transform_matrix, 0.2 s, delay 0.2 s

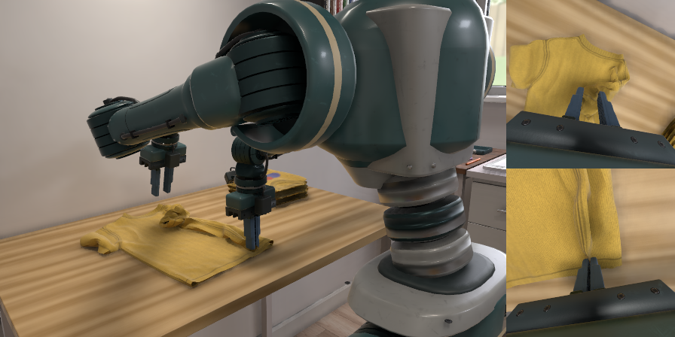R 319 35 822, 0 0 -100, 11 -99 0, 2. L 604 99 899, 21 4 -98, 16 -99 0, 27. Base. Camera -305 561 1186, 74 -63 -23, -65 -76 -2
right matrix: 0.994 0.109 -0.003 0.319 0.109 -0.994 -0.001 0.035 -0.003 0.000 -1.000 0.822; gripper: 0.002
left matrix: 0.963 0.165 0.213 0.604 0.160 -0.986 0.040 0.099 0.217 -0.004 -0.976 0.899; gripper: 0.027
base: 0.000 0.000 0.000

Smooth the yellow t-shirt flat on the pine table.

right matrix: 0.994 0.109 -0.003 0.319 0.109 -0.994 -0.001 0.035 -0.003 0.001 -1.000 0.822; gripper: 0.004
left matrix: 0.980 0.076 0.185 0.587 0.074 -0.997 0.016 0.084 0.185 -0.002 -0.983 0.876
